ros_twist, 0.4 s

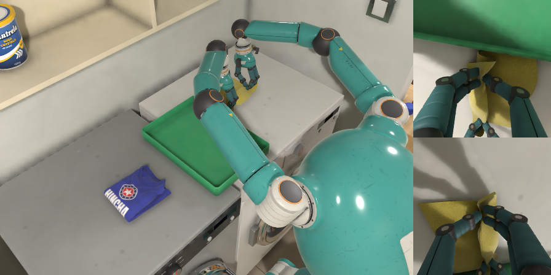R 618 -179 31, -18 -4 -98, -97 -17 19, 1, tips 0 -9 144, 12 9 146, -12 9 145. L 583 -34 31, -14 -8 -99, 97 17 -15, 2, tips 0 10 143, 12 -10 145, -12 -9 145. Base. Camera -213 726 1003, 53 -44 -72, -65 -76 -1

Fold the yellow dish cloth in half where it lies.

right_twist: {linear: {x: 0.015, y: 0.002, z: -0.002}, angular: {x: 0.00, y: 0.00, z: 0.00}}
right_gripper: {position: 0.000}
right_thumb: {thumb_x: 0.000, thumb_y: 0.000, thumb_z: 0.000}
right_index: {index_x: 0.000, index_y: 0.000, index_z: 0.000}
right_middle: {middle_x: 0.000, middle_y: 0.000, middle_z: 0.000}
left_twist: {linear: {x: 0.018, y: 0.001, z: 0.001}, angular: {x: 0.00, y: 0.00, z: 0.00}}
left_gripper: {position: 0.000}
left_thumb: {thumb_x: 0.000, thumb_y: 0.000, thumb_z: 0.000}
left_index: {index_x: 0.000, index_y: 0.000, index_z: 0.000}
left_middle: {middle_x: 0.000, middle_y: 0.000, middle_z: 0.000}
cmd_vel: {linear: {x: 0.000, y: 0.000}, angular: {z: 0.000}}
